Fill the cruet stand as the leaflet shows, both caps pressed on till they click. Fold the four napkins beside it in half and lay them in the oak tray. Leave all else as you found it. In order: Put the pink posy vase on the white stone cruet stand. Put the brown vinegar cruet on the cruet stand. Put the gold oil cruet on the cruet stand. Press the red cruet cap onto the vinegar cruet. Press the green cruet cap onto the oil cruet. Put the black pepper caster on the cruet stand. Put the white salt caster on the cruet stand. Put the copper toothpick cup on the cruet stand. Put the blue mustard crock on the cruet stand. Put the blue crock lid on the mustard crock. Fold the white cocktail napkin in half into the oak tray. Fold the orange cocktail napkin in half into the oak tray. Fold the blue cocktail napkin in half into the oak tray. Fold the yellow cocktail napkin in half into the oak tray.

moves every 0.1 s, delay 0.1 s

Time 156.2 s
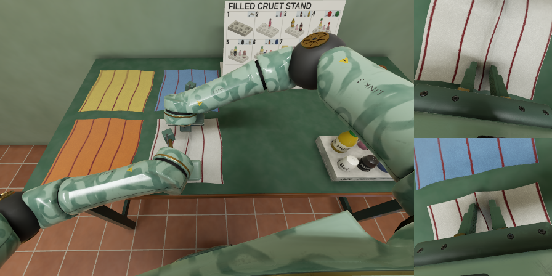C556 R485627355500586550600500500018e548547323 L482628309499590543600500501018e413587266 E485556

hold
R500501500499500500495 L501502500499500500495
hold
R501501500500500500500
hold
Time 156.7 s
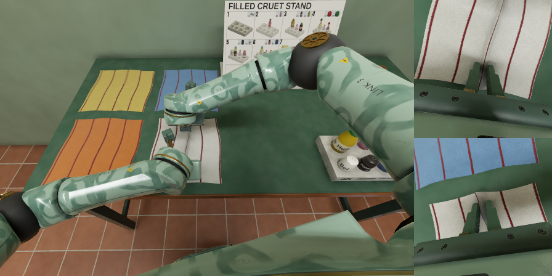C556 R485627355500587550600500500014e548547323 L482628309499590543600500501014e413587266 E485556

R500501500500500500493 L501502499500500500493
R500501500500500500493 L501502499500500500493
R501501500500500500495 L501502499499500500495
hold
R501501500
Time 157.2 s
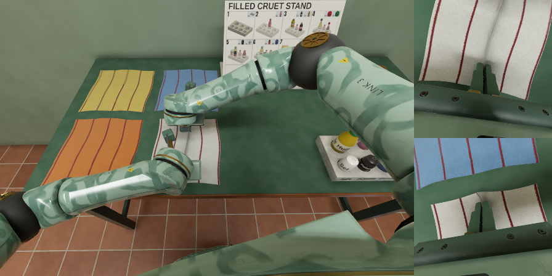C556 R485627355500586550600500501002e549547323 L482628309499590543600500501002e414587266 E485556

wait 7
R501498500 L500499500
R501495500 L500496500
R500491500 L501491500
R500487499 L501487500
R500486499 L500486500
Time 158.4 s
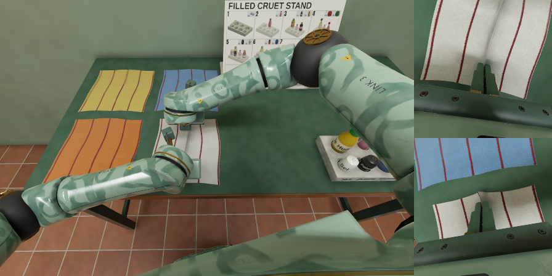C556 R485625355500586550600500500002e549546323 L482626308499591542600500501002e414586266 E485556

R500486499 L500486500
R500484500 L500484500
R500480500 L500481500
R500478499 L500478500
R500477500 L500476500
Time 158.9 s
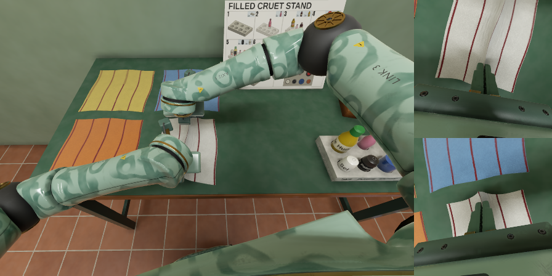C556 R485616355500587550600500500002e550539324 L482617309500591542600500501002e414583269 E485556

R500476500e504488501 L500476500
R500476499 L500477500
R500476500 L501476500
R500476500 L501476500
R500476500 L500476500500500500500
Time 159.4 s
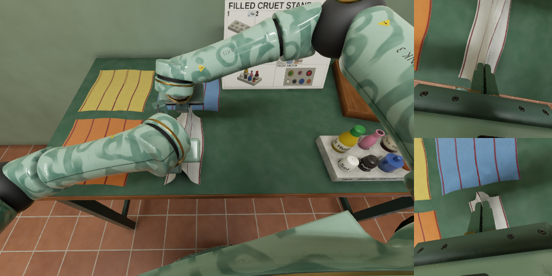C556 R485602354499587550600500501002e552531324 L482604309500591542600500501002e414574276 E485556

R500477500 L500477500
R500482500 L500481500
R500487499 L500487500
R499492500 L500493500
hold
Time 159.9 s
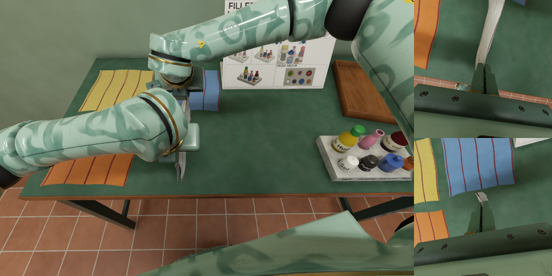C556 R485592354499587550600500501002e553524324 L482593309500591542600500501002e413563281 E485556

R500500499 L500500499
hold
hold
hold
hold
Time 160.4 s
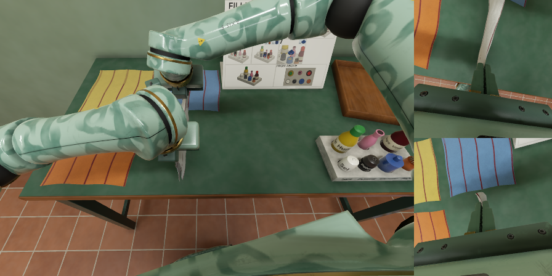C556 R484591354500587550600500501002e553524324 L482592309500591542600500501002e413563282 E485556

hold
hold
hold
hold
hold
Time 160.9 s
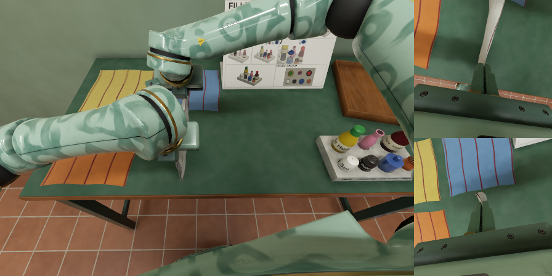C556 R484591354500587550600500501002e553524324 L482592309500591542600500501002e413563282 E485556

hold
hold
hold
hold
hold
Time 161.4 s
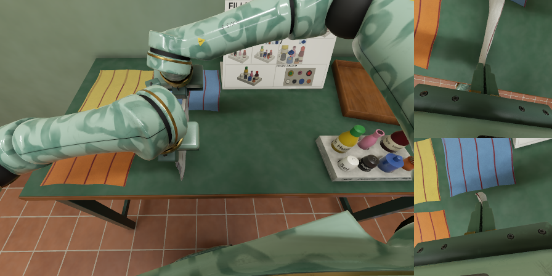C556 R484591354500587550600500501002e553524324 L482592309500591542600500501002e413563282 E485556

hold
hold
hold
hold
hold
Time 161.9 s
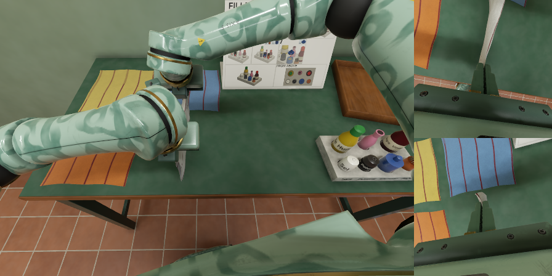C556 R484591354500587550600500501002e553524324 L482592309500591542600500501002e413563282 E485556

hold
hold
hold
hold
hold
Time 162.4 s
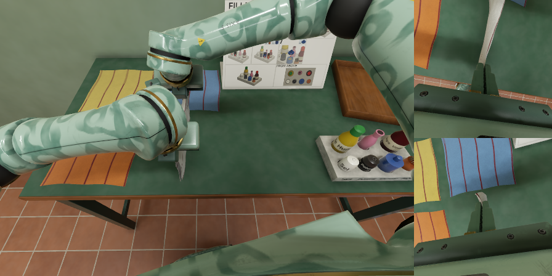C556 R484591354500587550600500501002e553524324 L482592309500591542600500501002e413563282 E485556

hold
hold
R502494504500501500500 L501494504500501500500
R505488509500502500500 L501488510500503500500
R508481515500504500500 L502481516500504500500e503494503
R510475520500506500500 L502476520501505500500e505492504
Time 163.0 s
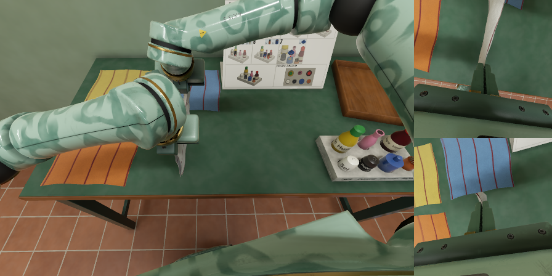C556 R486588357501587550600500498002e554523323 L482589312501591542600500498002e413561282 E485556

R511473521500506500500 L502474522501506500500e505489506
R511473522501505499500 L503473522500505500500e506488507
R511473522501506499500 L503472522500505500500e508488507
R511473522500506500500 L503472523501506500500
R511474521500505500500 L502474522501506500500
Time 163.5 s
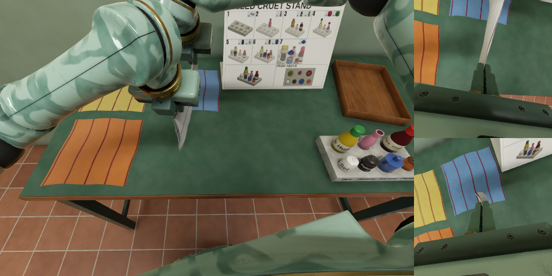C556 R492572370507587549599500486002e556515322 L484573326506591542599500486002e418554286 E485556

R511473522501506500500 L502473522501506500500
R511473521501506500500 L503473522501505500500
R510474520500505500500 L503474521500505500500e513490506
R508479516500504499500 L502480517500504500500
R506486511501503499500 L501486512501503500500
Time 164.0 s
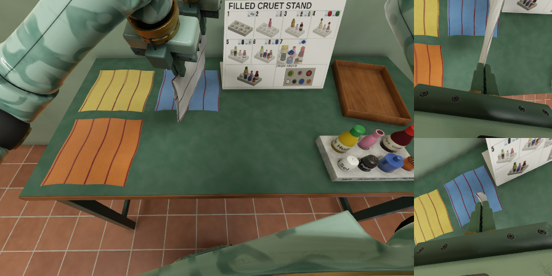C556 R498559381511587548597500477002e555510320 L485560336510591540597500477002e423548289 E485556

R503492505501502500500 L500492505
hold
hold
hold
hold
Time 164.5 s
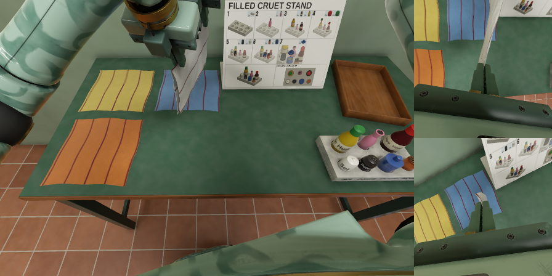C556 R499556383512587549597500475002e554508320 L485557339510591541597500475002e424547290 E485556

B500498500
B499494500
B498489500
B498484500
B497479500
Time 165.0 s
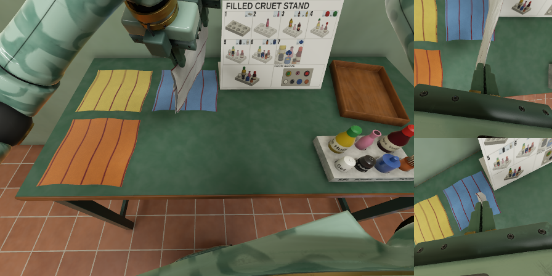C556 R499556383513586549597500475002e553508320 L485558339511591541597500475002e424547290 E485556

B496475501
B496471501
B496466500
B495463500
B494458501
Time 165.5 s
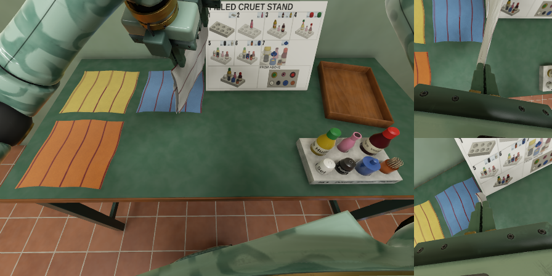C556 R499556383512586549597500475002e552508320 L485558339511591541597500475002e423547290 E485556

B494455501
B493452501
B493449500
B492447500
R501499500 B492446501
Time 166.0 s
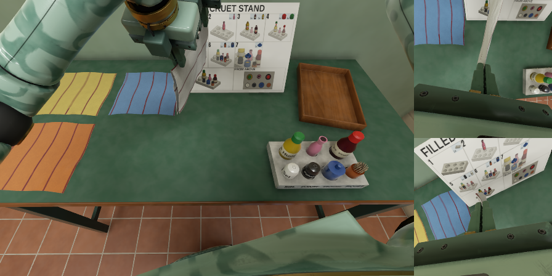C556 R499556383512586549597500475002e551508319 L485557339510591541597500475002e422547290 E485556

B492444501
B492443501
B492442500
B492443500
B492442501
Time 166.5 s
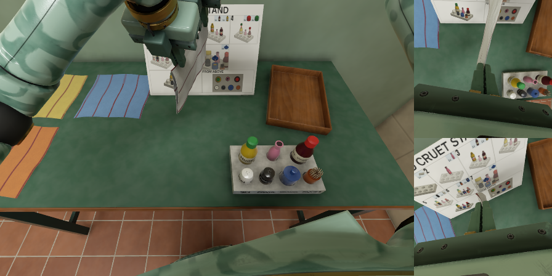C556 R499556383512587549597500475002e550508319 L485558339510591541597500475002e421547289 E485556

B492443501
B492445500
B493446501
B493447501
B493450500
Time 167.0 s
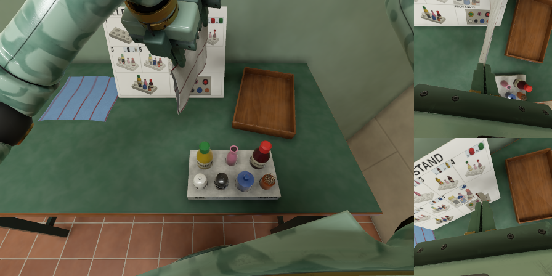C556 R499556383512587549597500475002e551508319 L485557339510591541597500475002e422547290 E485556

B493452500
L500499499 B494456501
B494459501
B495463500
B495467500
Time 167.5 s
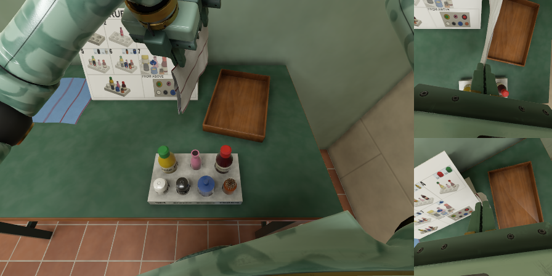C556 R499556383512587549597500475002e552508319 L485558339510591541597500475002e422547290 E485556

B496470500
B497475501
B497480501
B498484500
B499489500
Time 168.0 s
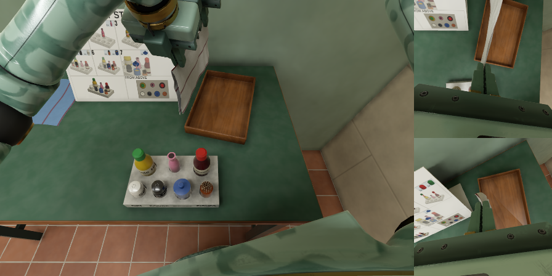C556 R499556383512587549597500475002e553508320 L485558339510591541597500475002e423547290 E485556

B499494500
hold
hold
hold
hold
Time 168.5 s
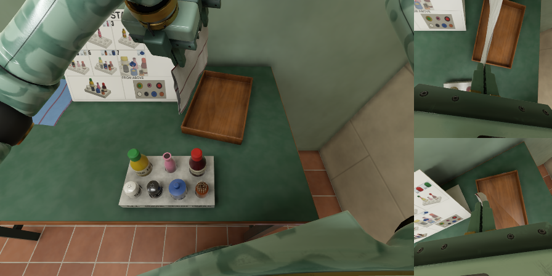C556 R499556383512586549597500475002e554508320 L485557339510591541597500475002e425547290 E485556

hold
hold
hold
hold
hold
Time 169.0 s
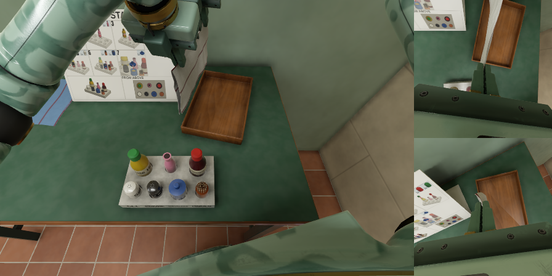C556 R499556383512587549597500475002e554508320 L485557339510591541597500475002e425547290 E485556

hold
hold
hold
hold
hold
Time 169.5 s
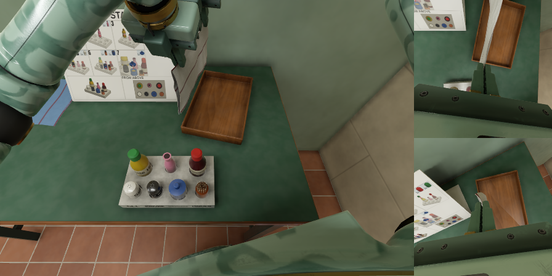C556 R499556383512587549597500475002e554508320 L485557339510591541597500475002e425547290 E485556

hold
hold
hold
hold
hold
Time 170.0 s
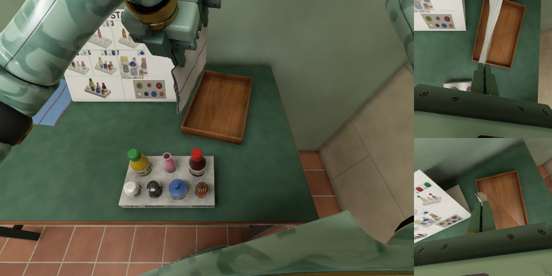C556 R499556383512587549597500475002e554508320 L485557339510591541597500475002e425547290 E485556

hold
hold
R501503505 L501503505
R503508511 L503508511
R505514519 L505514519
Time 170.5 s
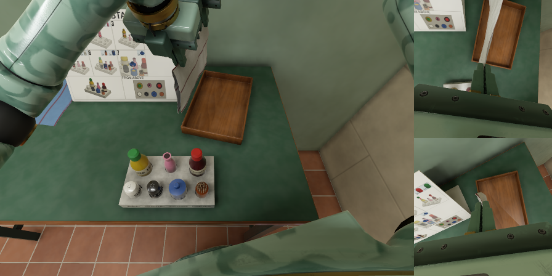C556 R499557385512587549597500475002e553509320 L486559341510591541597500475002e425547290 E485556

R506519525 L506518525
R506520528 L507519527
R506520527 L507520527
R505521525501499500500 L506520525
R504522521 L505521521
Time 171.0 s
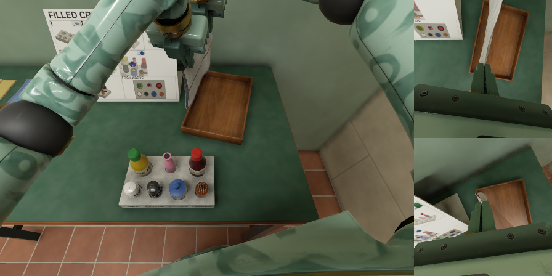C556 R502569400512587548597500475002e546521322 L489570356510591540597500475002e437555290 E485556

R503524513 L503525513
R501527505 L502528505
R500528500500500500500 L500529501
R500528499 L500527500
R500523499 L500522499
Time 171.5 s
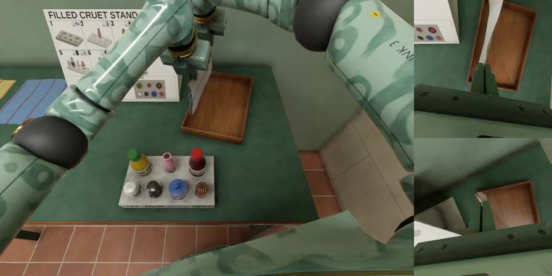C556 R503583404512587549597500476002e544528323 L490584360510591541597500475002e439561288 E485556

R500515499 L500515499
R500507499 L500507499
hold
R500499499
hold
